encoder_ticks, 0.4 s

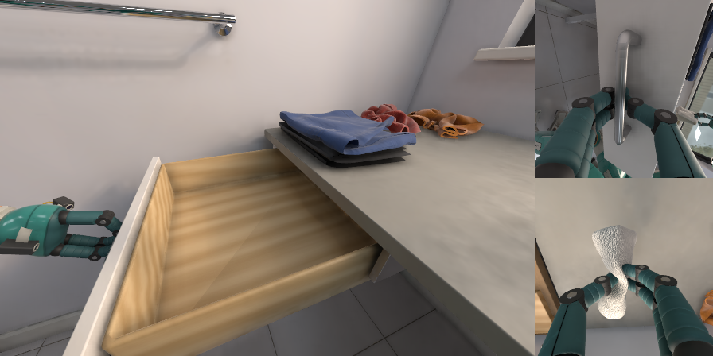R joints 137 109 -108 115 107 -88 -4, 403 -407 1000, 2 1 -100, 82 58 3, 3, tips 0 -15 145, 12 5 146, -12 6 146. L joints 31 92 -75 104 -143 -37 13, 346 333 708, 49 -73 -47, 26 -39 88, 0, tips 0 1 142, 12 -1 144, -12 -2 144. Torso joints 423. Base. Head 14 32. Camera 189 22 977, 83 21 -52, 25 -97 0
3607,3283,814,3356,3261,1048,2000,3,0,-15,145,12,5,146,-12,6,146,2406,3096,1194,3228,421,1629,2200,0,0,1,142,12,-1,144,-12,-2,144,423,0,0,2048,2211,2407

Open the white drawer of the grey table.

3608,3284,814,3357,3261,1047,2000,0,0,17,126,12,-19,132,-12,-19,133,2396,3107,1189,3220,417,1606,2200,0,0,-22,126,12,17,133,-12,17,133,423,0,0,2048,2212,2406
